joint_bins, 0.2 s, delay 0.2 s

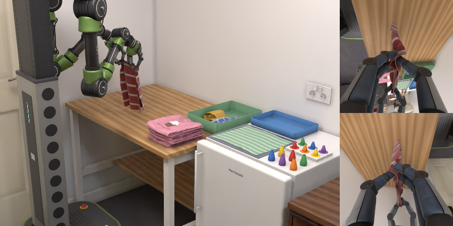R joints -28 -6 140 -15 -82 -152, 434 -48 320, 21 20 -96, -98 2 -21, 0, tips 0 -8 145, 12 3 147, -12 3 147. L joints -16 -10 143 -5 -80 -161, 433 108 321, 21 -20 -96, 98 2 21, 0, tips 0 6 145, 12 -6 147, -12 -4 147. Torso joints 746. Base. Camera -999 -2226 956, 57 75 -33, 79 -61 0

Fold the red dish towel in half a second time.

128 128 128 128 128 128 0 128 128 128 128 128 128 128 128 128 128 128 128 128 128 128 0 128 128 128 128 128 128 128 128 128 128 91 128 128
